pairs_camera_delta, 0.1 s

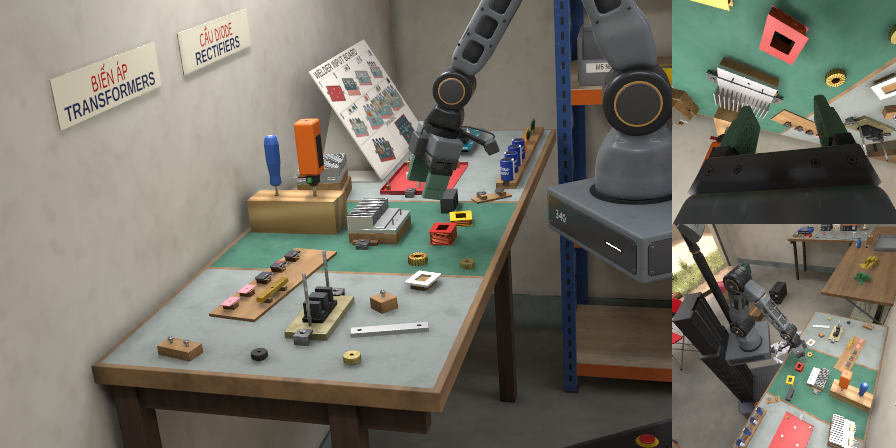R 165 -75 1721, -23 89 40, 28 46 -84, 68. Base. Camera 644, -10 -94 -33

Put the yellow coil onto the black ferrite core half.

position x=+36 y=-8 z=+49 rotation rx=+0.0 ry=+10.8 rz=-0.3 | base forward=+0 left=+0 turn_left=+0.0
